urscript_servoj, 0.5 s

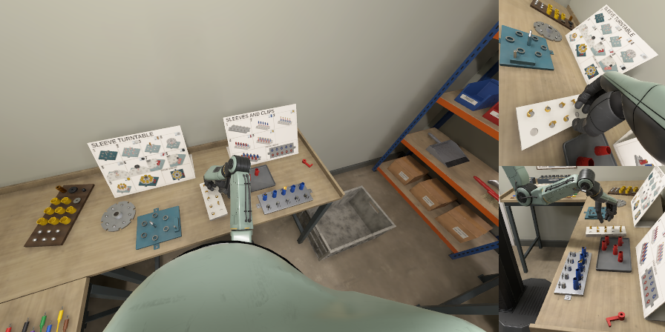R joints 14 14 98 32 -91 -54, 602 -10 101, 0 1 -100, 69 72 1, 21, tips 19 36 149, 31 76 150, 8 77 150, -13 48 79. Torso joints 761. Base. Head -17 52. Camera 102 -22 884, 59 -18 -79, -29 -96 0
servoj([0.2489, 0.2406, 1.7052, 0.5596, -1.5860, -0.9366])
rq_move(208)
set_thumb([0.019, 0.036, 0.149])
set_index([0.031, 0.076, 0.150])
set_middle([0.008, 0.077, 0.150])
set_ring([-0.013, 0.048, 0.079])
set_torso([0.761])
set_base([0.000, 0.000, 0.0000])
set_head([-0.2980, 0.9076])

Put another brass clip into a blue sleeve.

servoj([0.1576, 0.2365, 1.5989, 0.5466, -1.4930, -1.0004])
rq_move(224)
set_thumb([0.020, 0.040, 0.148])
set_index([0.031, 0.073, 0.149])
set_middle([0.008, 0.074, 0.149])
set_ring([-0.013, 0.048, 0.077])
set_base([0.000, 0.000, -0.0004])
